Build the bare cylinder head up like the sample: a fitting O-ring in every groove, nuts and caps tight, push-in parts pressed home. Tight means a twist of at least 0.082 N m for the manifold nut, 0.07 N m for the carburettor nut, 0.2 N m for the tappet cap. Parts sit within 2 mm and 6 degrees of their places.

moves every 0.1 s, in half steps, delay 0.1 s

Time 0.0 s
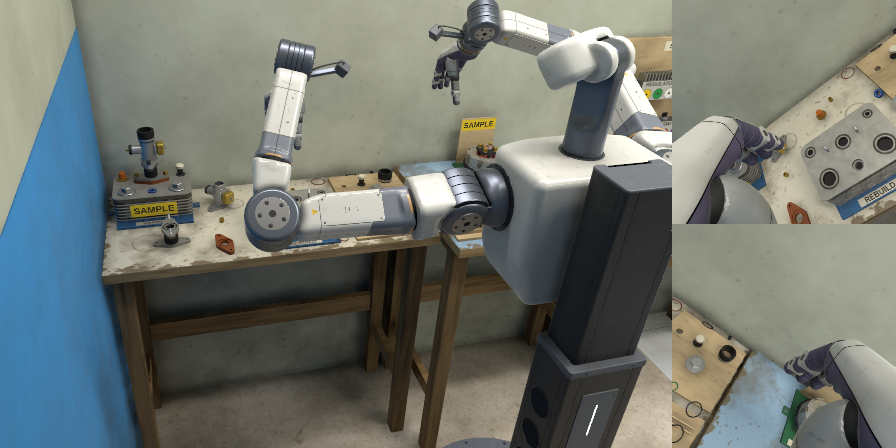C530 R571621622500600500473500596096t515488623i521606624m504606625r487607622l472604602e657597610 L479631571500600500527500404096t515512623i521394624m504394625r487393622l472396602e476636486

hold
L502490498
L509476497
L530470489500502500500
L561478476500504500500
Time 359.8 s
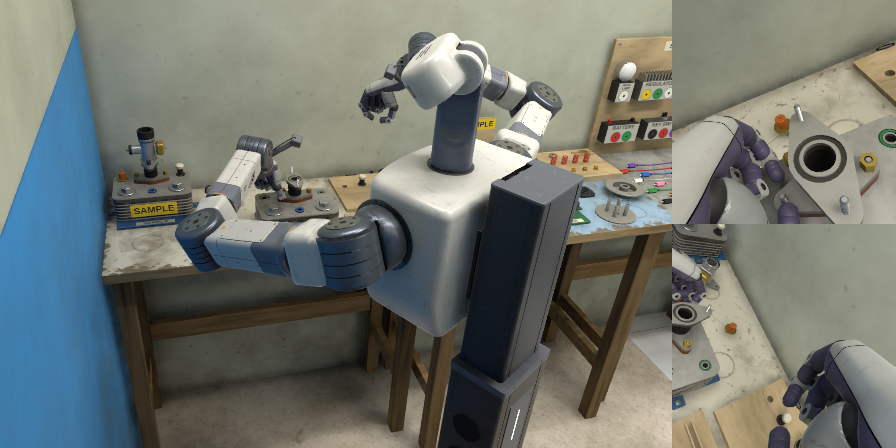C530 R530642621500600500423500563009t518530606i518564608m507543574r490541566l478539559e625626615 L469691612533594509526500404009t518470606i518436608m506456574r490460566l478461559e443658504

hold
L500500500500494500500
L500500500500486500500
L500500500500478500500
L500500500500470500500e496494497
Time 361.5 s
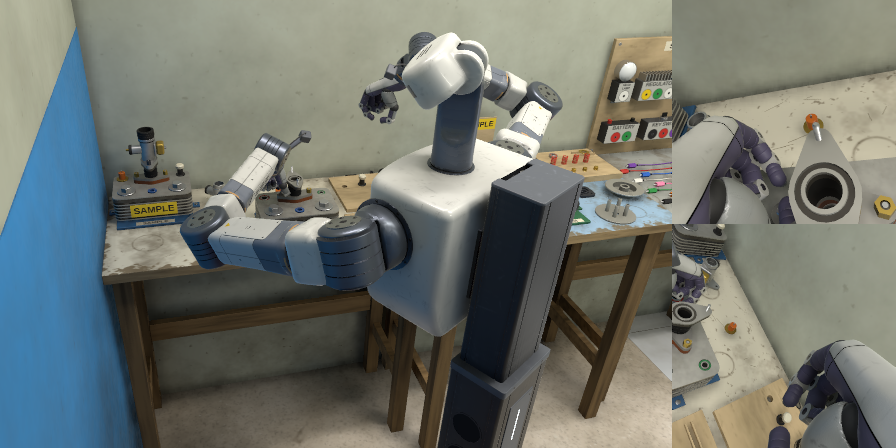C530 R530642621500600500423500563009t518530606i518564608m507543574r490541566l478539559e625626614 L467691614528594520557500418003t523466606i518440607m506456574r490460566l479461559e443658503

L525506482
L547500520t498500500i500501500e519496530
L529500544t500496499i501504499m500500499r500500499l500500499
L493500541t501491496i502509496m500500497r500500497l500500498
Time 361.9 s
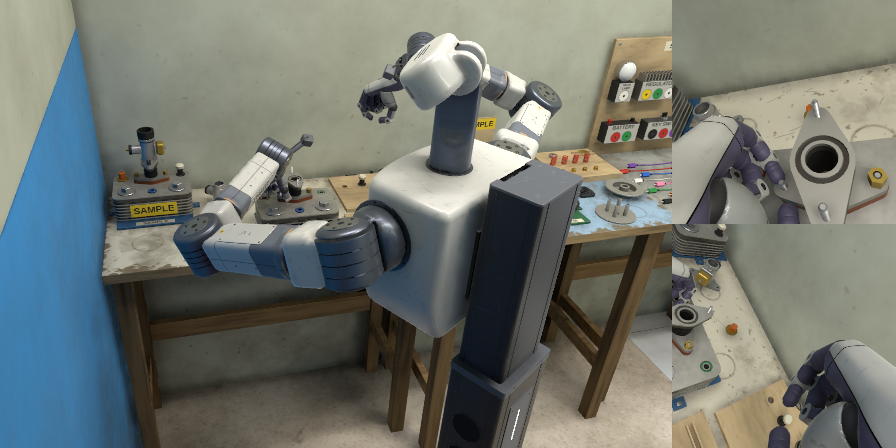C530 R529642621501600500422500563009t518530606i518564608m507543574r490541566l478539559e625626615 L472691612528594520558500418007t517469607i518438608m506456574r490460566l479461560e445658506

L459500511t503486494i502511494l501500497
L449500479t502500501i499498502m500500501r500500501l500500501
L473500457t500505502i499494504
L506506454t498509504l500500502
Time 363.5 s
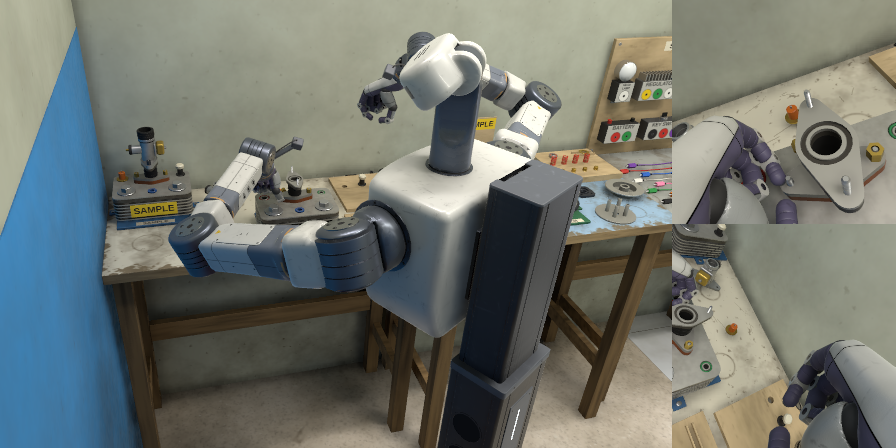C530 R529642621501600500422500563009t518530606i518564608m507543574r490541566l478539559e625626615 L471692611533594510530500405005t517467606i518438609m506456574r490460566l479461560e443658504

L471498529500532502500i500501499
L444498505500530500500
L453500476500530500500e490494488
L473502459502528500500t495499500e478498472
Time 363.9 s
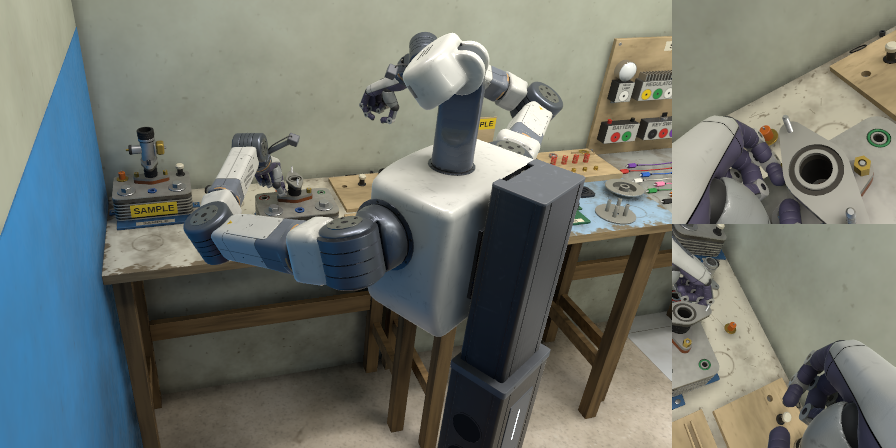C530 R530642621500600500423500563009t518530606i518564608m507543574r490541566l478539559e625626614 L468690615534594502508500400005t524467606i518439608m506456574r490460566l479461560e446656508

L508508463500518500500t494502500e484508475
L538502482500504498500t495503500i499498500
L532500505500488500500t499502500
L503498519500478500500
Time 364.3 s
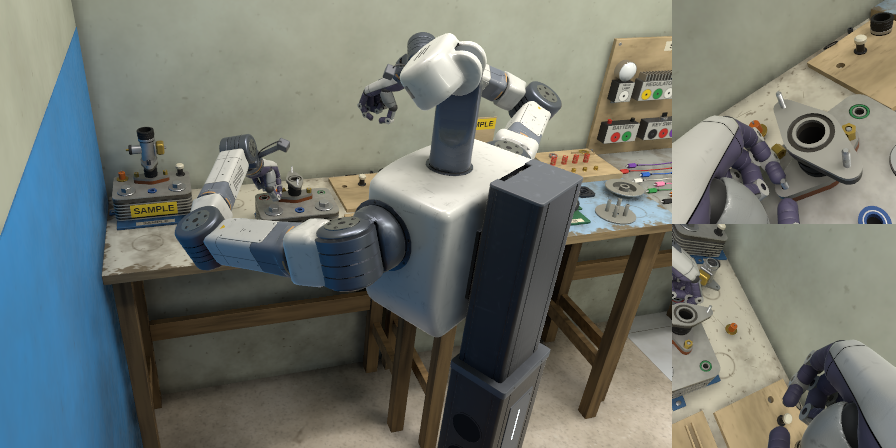C530 R529642621501600500422500563009t518530606i518564608m507543574r490541566l478539559e625626615 L469692609534594500498500400006t518468606i518436608m506456574r490460566l479461560e443657504

L487498516500480500500t500501500
L488500508
hold
hold
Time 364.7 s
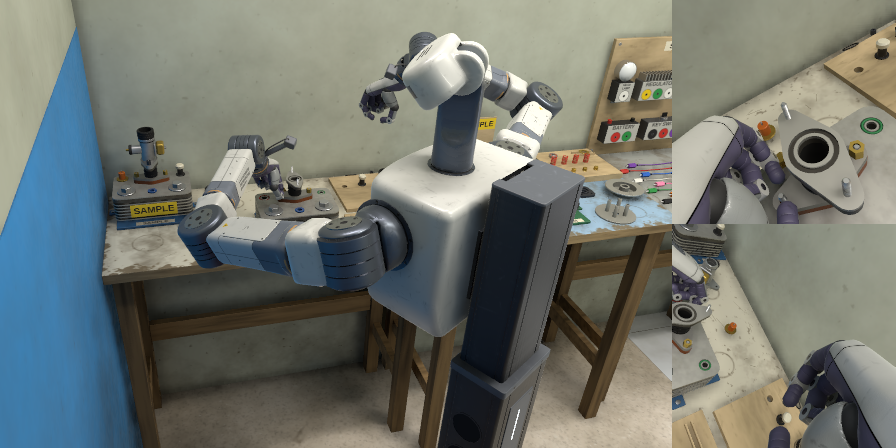C530 R530642621500600500423500563009t518530606i518564608m507543574r490541566l478539559e625626615 L469691612534594503510500400008t517469606i518437608m506456574r490460566l479461560e444657505

hold
hold
L500500498500494502500
L500500498500488502500
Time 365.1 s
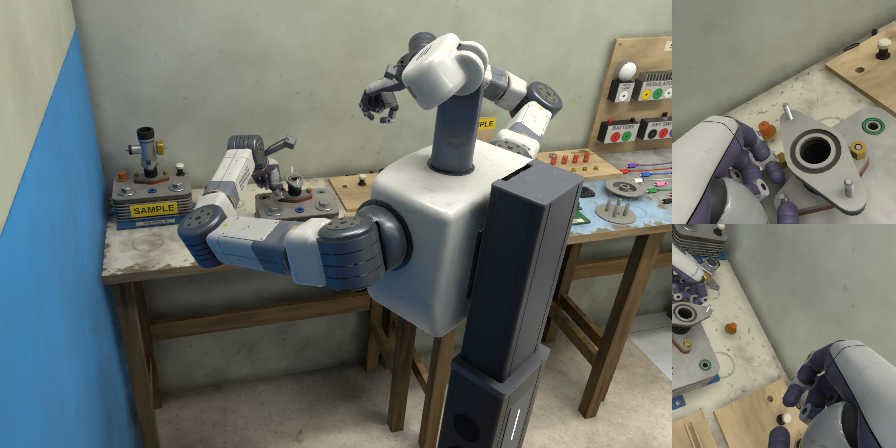C530 R530642621500600500423500563009t518530606i518564608m507543574r490541566l478539559e625626615 L469691612534594503510500400008t517469606i518437608m506456574r490460566l479461560e444657505

L500500500500482502500
L500500500500476502500
R500500500 L500500500500468502500
L498500498498464502500
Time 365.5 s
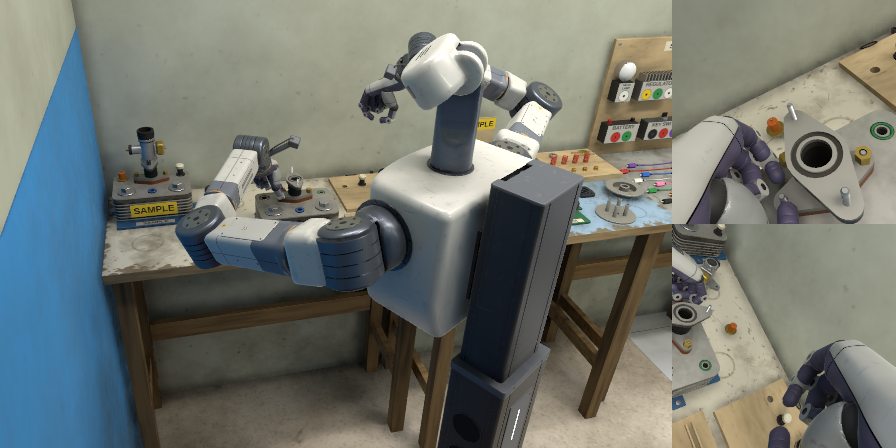C530 R530642621500600500423500563009t518530606i518564608m507543574r490541566l478539559e625626615 L469691612532594507521500402008t517469606i518437608m506456574r490460566l479461560e443657504

L498502498498462502500
L500500498500462500500
L502500500502462500500e502498502
L500500500502462498500
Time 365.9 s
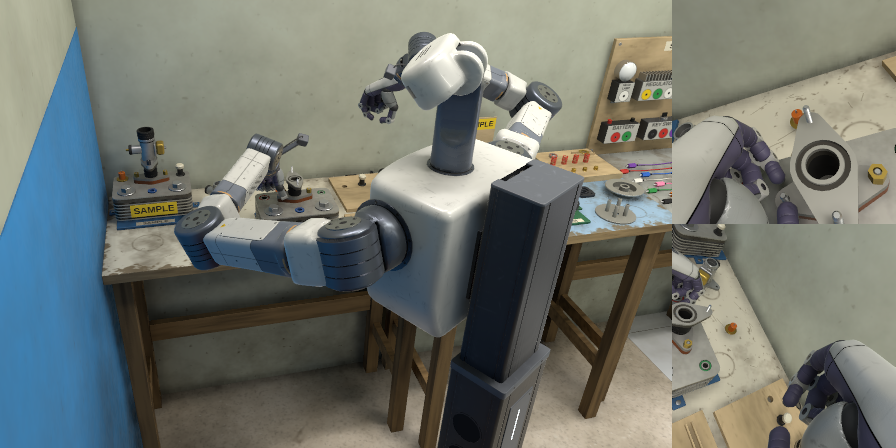C530 R529642621500600500423500563009t518530606i518564608m507543574r490541566l478539559e625626615 L469691612529595514546500411008t517469606i518437608m506456574r490460566l479461560e443657504

L500500500500466498500
L500502498500470498500
L500500498500478498500
L500500500500484498500t500495500i501505500
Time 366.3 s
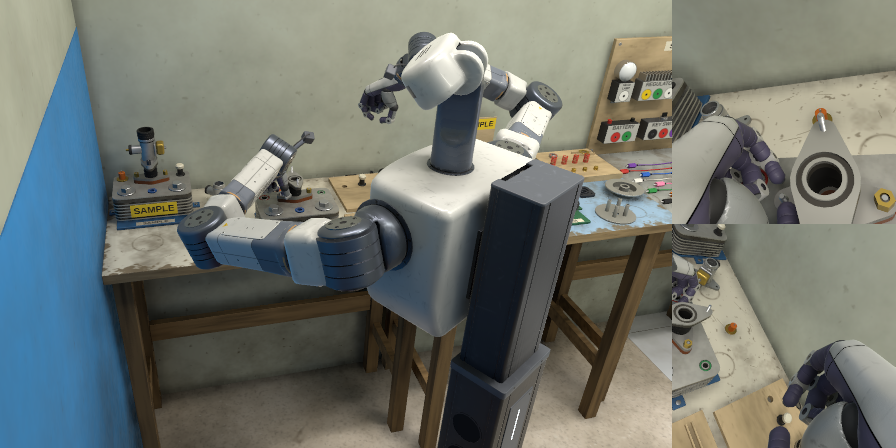C530 R529642621500600500423500563009t518530606i518564608m507543574r490541566l478539559e625626615 L469691612525594522566500425008t517469606i518437608m506456574r490460566l479461560e444658505

L500500500500492500500
Li500505500
Li500505500
L500500500500502500500t500502500i500505500
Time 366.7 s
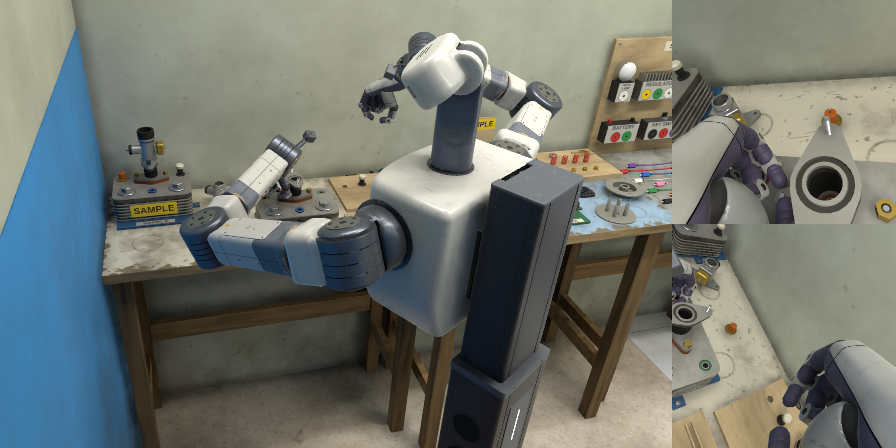C530 R530642621500600500423500563009t518530606i518564608m507543574r490541566l478539559e625626615 L469691612524594524571500430001t517465606i518442608m506456574r490460566l479461560e445658506

Lt500504500i501505500
L500500502500504500500t500502500i500501500
L500500502500516500500t501495498i501504497m500500499r500500499l500500499
L500500502500528500500t501488495i502509494m500500497r500500497l500500498
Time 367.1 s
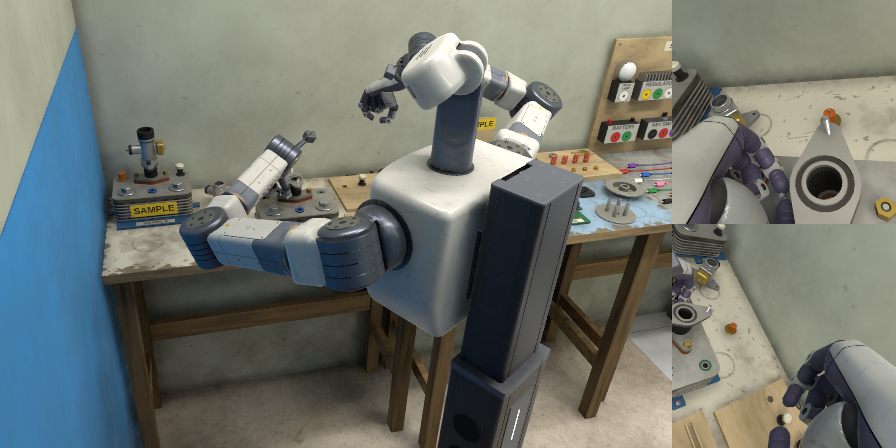C530 R529642621500600500423500563009t518530606i518564608m507543574r490541566l478539559e625626615 L469691613525594524569500428001t517467606i519446608m506456574r490460566l479461560e444658505

L498498500500536500500t502484492i503513491l501500497
L498498500500536500500t502487493i502511492m500500497r500500497
L494500499500522500500t502487492i501510493m500500497r500500497l501499497
Lm500500497r500500497
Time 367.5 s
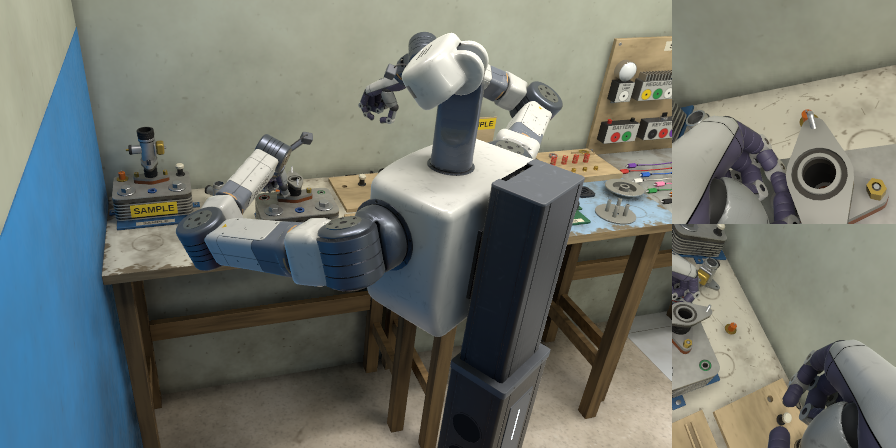C530 R530642621500600500423500563009t518530606i518564608m507543574r490541566l478539559e625626615 L470691613529594518552500415000t518461604i520451605m506456571r490460563l479461557e443657504

L494504499500502500500t501487493i502511493m500500497r500500497l500500498
Lt501489495i502509495m500500497r500500497l500500498
Lt501492497i501506497m500500497r500499498
Lt500495498i500504498l500499499
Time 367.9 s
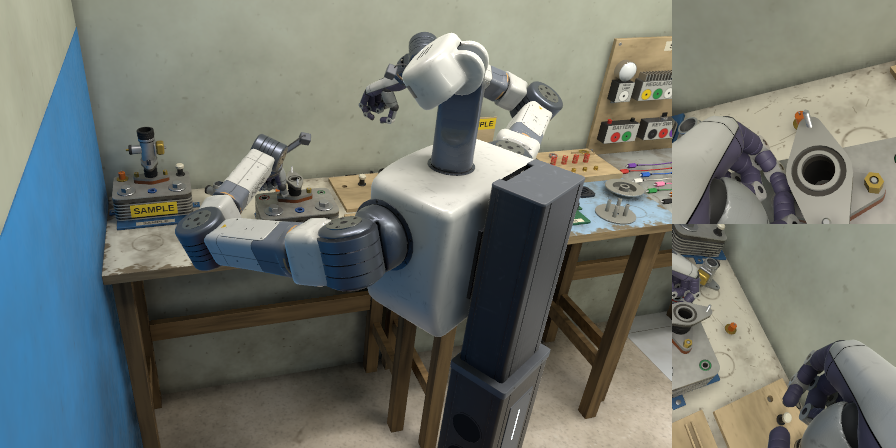C530 R530642621500600500423500563009t518530606i518564608m507543574r490541566l478539559e625626615 L470691613530594517549500413000t518461605i520451606m506456567r490460560l479461554e443657504

Lt500497500i500502500m500500501r499498500l500499501
Lt500497499m500500503r499499502l500500502
hold
L498502500500500500500m500500503r500500502l500501502
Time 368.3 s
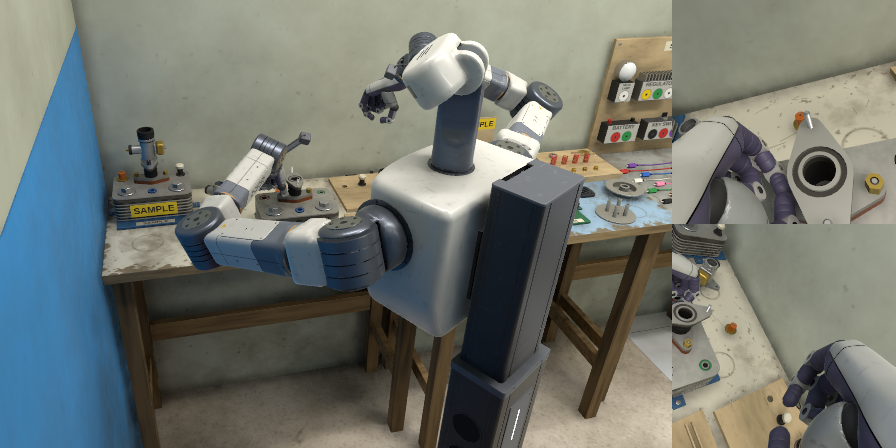C530 R530642621500600500423500563009t518530606i518564608m507543574r490541566l478539559e625626615 L470691613530594517549500413000t518461606i520451607m507456568r490459561l478460555e443657503

Lr500500502
hold
hold
L500500500
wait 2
Lt500496499
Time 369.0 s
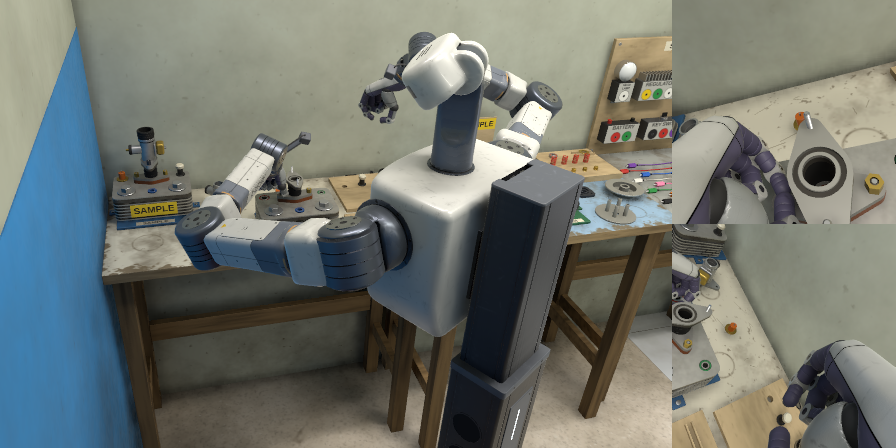C530 R530642621500600500423500563009t518530606i518564608m507543574r490541566l478539559e625626615 L470690613529594517549500413000t518461606i519450607m507457570r490459562l478461556e443657504

L498502500
L496504499t500500499i500498499m500500502r500501501l501500501
L494506499t500506501i499490501r500500502l501500502
L494508499498500500500t499509501i498486501m500500502r500501503l501501502
Lt499510501i498486501m500500502r500500502l500500502
Lt500506500i499493500m500500502r500500502l500500502
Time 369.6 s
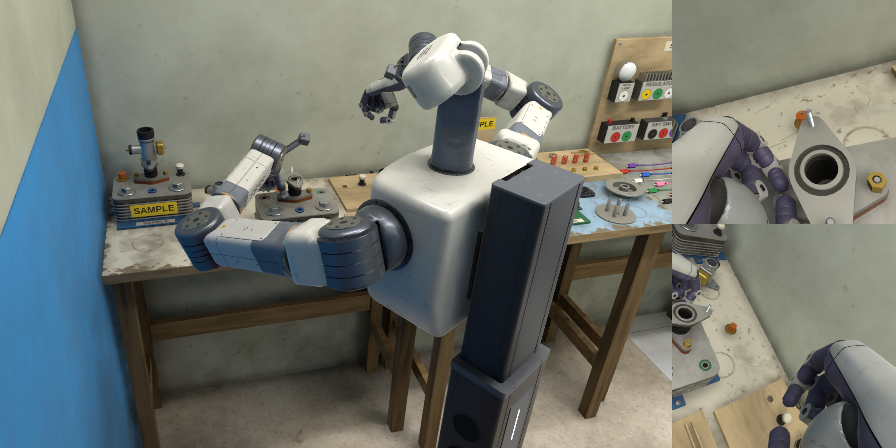C530 R530642621500600500423500563009t518530606i518564608m507543574r490541566l478539559e625626615 L469691612529594516549500413002t518466606i519442608m507457572r490459564l479461558e443657503

L502498500t500502500m499500502r500500501
hold
Lt500499500i500501500m500500501
hold
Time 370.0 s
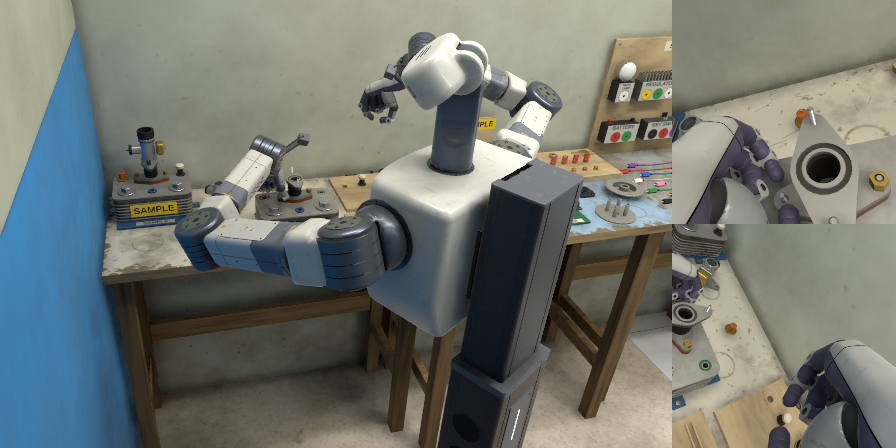C530 R530642621500600500423500563009t518530606i518564608m507543574r490541566l478539559e625626615 L469691612530594516548500413011t517471607i518435608m506457574r490460566l479461560e443657503

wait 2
L500496500
L498488500
L494480497
L492476497
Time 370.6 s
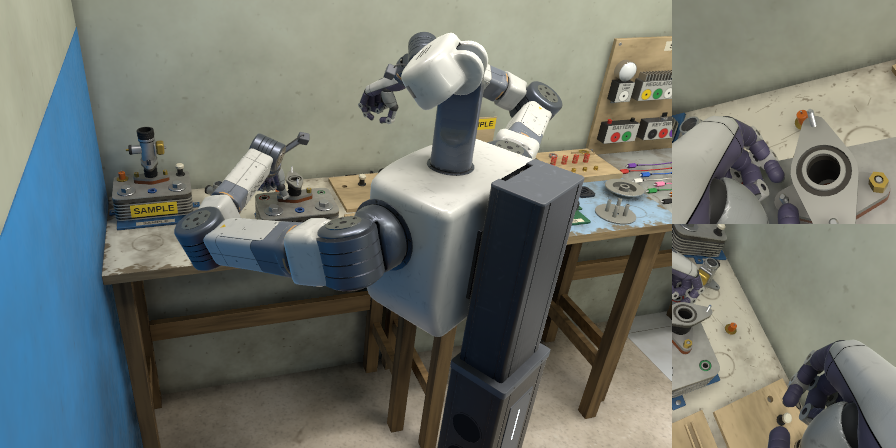C530 R530642621500600500423500563009t518530606i518564608m507543574r490541566l478539559e625626615 L469690612530594516548500413010t517471607i518436608m507457574r490460566l479461560e443657503

L494476497
L498484498
hold
hold
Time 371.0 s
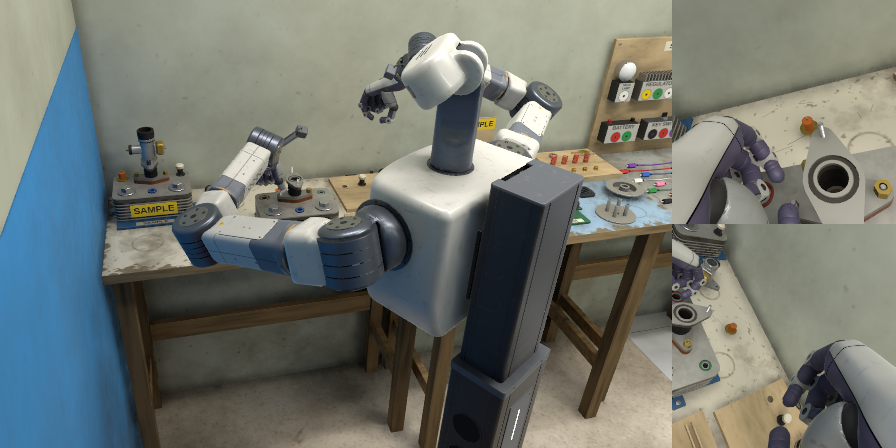C530 R529642621500600500423500563009t518530606i518564608m507543574r490541566l478539559e625626615 L468686612530594516548500413010t517471607i518436608m507457574r490460566l479461560e442655503

hold
L500504500500504500500
L502508502500508500500
L504512503500516500500
L505516505500520500500
